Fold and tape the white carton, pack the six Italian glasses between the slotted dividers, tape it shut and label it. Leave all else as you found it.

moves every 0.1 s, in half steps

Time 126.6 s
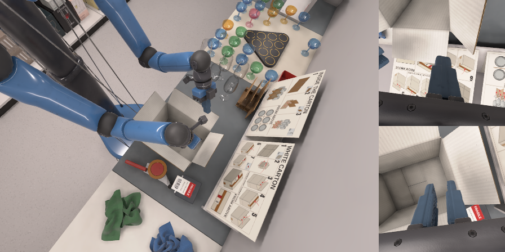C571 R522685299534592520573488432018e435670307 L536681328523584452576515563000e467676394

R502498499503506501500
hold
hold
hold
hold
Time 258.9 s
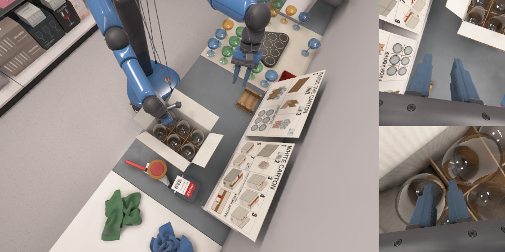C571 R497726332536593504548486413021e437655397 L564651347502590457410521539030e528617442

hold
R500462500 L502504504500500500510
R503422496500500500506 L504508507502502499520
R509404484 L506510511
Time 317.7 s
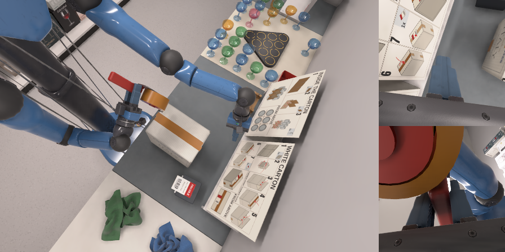C571 R465648339526458587430555547027e379705305 L570697301507588453411526537000e495647366

R589488442498504508500
R588492440499504510500
R589494437498506513500
R590496439498506513500
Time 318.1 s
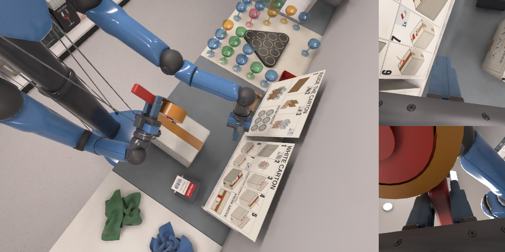C571 R485646326532462587427549548027e399703298 L570697301507588453411526536000e495647366

R590498439498508513500
R590500439499508514500
R590500439498508517500
R590500439498508517500
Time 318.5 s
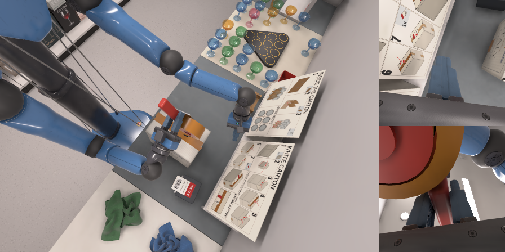C571 R506646312540468586424540551027e415697290 L570697301507588453411526536000e495647366

R591502441500508516500
R594504443500506516500
R596504447499506519500
R598504450498506522500
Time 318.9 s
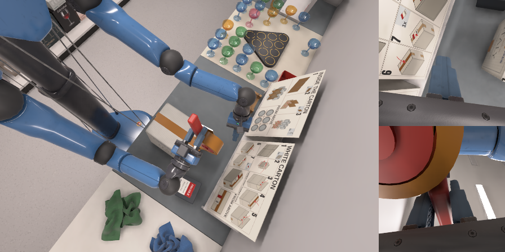C571 R526647299547474584421529553027e430687281 L570697301507588453411526536000e495647366

R599504457499506523500
R597508465500506525500
R587526475500504525500
R568548483501502522500
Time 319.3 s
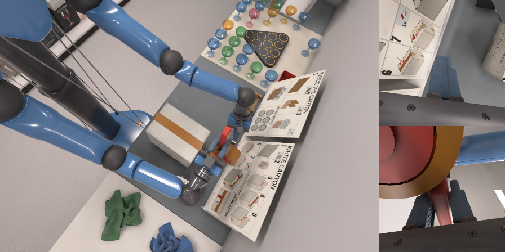C571 R548650290553483583418514556026e444672275 L570697301507588453411526536000e495647366

R541570491502502517500
R517582498504502511500
R506588499505502509500 L498498501
R504582498505500509500
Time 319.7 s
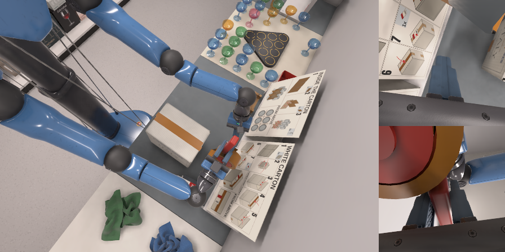C571 R554667288556485582418503557026e449667273 L570697301507588453411526537000e495647366

R502550499
hold
R499500503
hold
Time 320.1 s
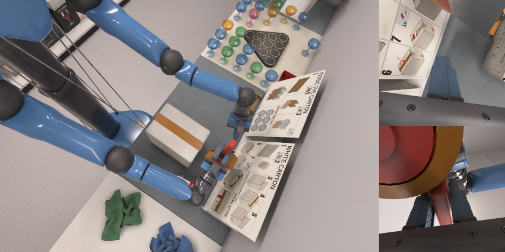C571 R554674288556486582417501556026e450664272 L571697301507588453411526537000e495647366

hold
hold
R496496502
R496496500 L497498499
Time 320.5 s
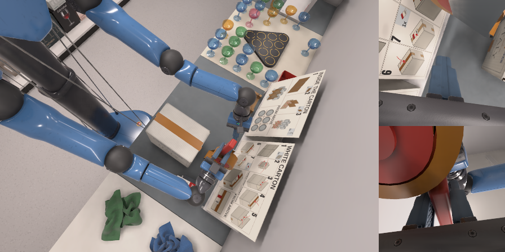C571 R554674288556486582417501556026e450664273 L570697301507588453411526537000e495647366

hold
hold
R498496501500500500500
hold
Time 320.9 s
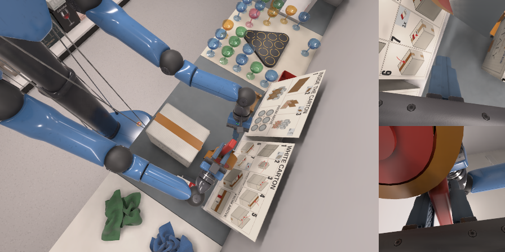C571 R554673288556486582417500556026e450664273 L570697301507588453411526536000e495647366

R490496508505500502500
R479496516516498505500
R473494522517498506500
R474490519
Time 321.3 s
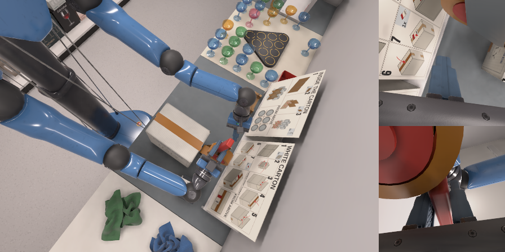C571 R550673291556481581417492555026e445672276 L570697301507588453411526537000e495647366

R476488515502500499500
R480486513
R483482511
R486478508
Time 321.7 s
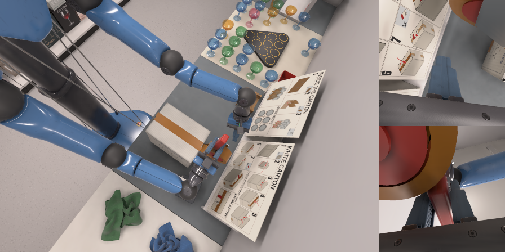C571 R546670293556480581417494556027e441678278 L570697301507588453411526537000e495647366

R493476504
R502476499
R501474502503500501500
R490478508498500496500
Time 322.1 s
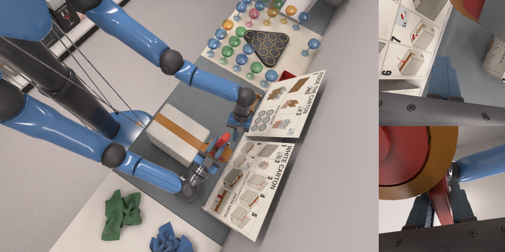C571 R546665293555480581417494556027e441678278 L570697301507588453411526537000e495647366

R478484514497500495500
R473490517498500496500
R470496521499498498500
R469500522
